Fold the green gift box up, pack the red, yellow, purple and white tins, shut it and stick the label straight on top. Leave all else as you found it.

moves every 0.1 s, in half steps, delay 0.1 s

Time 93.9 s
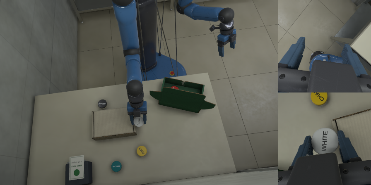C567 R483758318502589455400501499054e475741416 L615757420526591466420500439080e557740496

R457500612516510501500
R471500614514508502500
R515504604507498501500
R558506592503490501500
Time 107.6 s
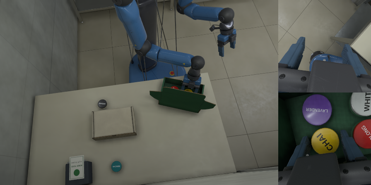C567 R557785364489591461404500527066e491740421 L615757420526591466420500439080e557740496

R500426500500492500500
R504420500504464494500
R505426502506438490514
R494432501502426490500
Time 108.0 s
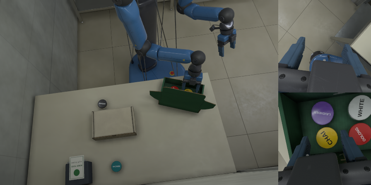C567 R558772364496592461401502514066e490740420 L616758420526591466420500439080e557740496

R477440502496426493500
R456460506495430498500
R441480507493432504500
R434490506492434506500
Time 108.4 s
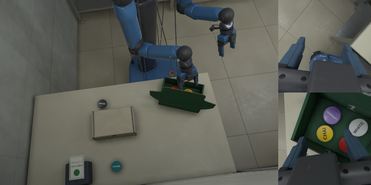C567 R553759365522591466409507460080e480741424 L615757420526591466420500439080e557740496

R438494506492444506500
R464498504494468505500
hold
hold
